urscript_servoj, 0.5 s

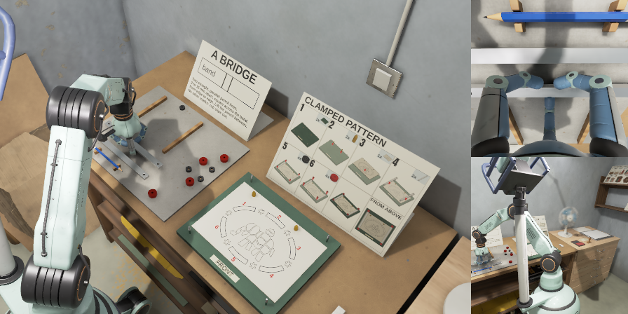R joints -41 29 94 -9 49 -16, 381 346 17, -1 0 -100, 46 89 0, 23, tips 0 -19 131, 15 7 130, -19 11 131. Torso joints 149. Base. Camera -50 -574 1147, 44 45 -78, 72 -70 1
servoj([-0.7153, 0.5027, 1.6361, -0.1633, 0.8605, -0.2804])
rq_move(214)
set_thumb([0.000, -0.019, 0.131])
set_index([0.015, 0.007, 0.130])
set_middle([-0.019, 0.011, 0.131])
set_torso([0.149])
set_base([0.000, 0.000, 0.0000])

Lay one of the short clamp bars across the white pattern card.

servoj([-0.7199, 0.4721, 1.6230, -0.1578, 0.9031, -0.2848])
rq_move(241)
set_thumb([0.000, -0.016, 0.129])
set_index([0.010, 0.006, 0.127])
set_middle([-0.010, 0.006, 0.128])
